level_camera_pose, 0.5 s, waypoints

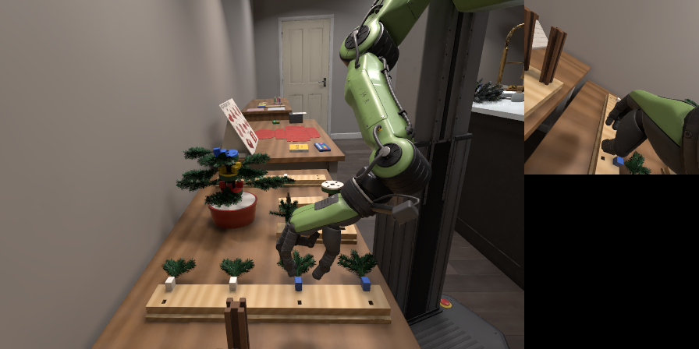R 57 310 407, -17 99 0, -97 -16 21, 26, tips 15 26 125, 24 67 125, 6 67 126, -10 40 66. Base. Camera 1170, -2 32 95, 100 5 0
R514577352483599500403484521026t500500500i500500500m500500500r500500500 B500500500

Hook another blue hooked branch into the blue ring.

R514593374493600505400492504026r500500499
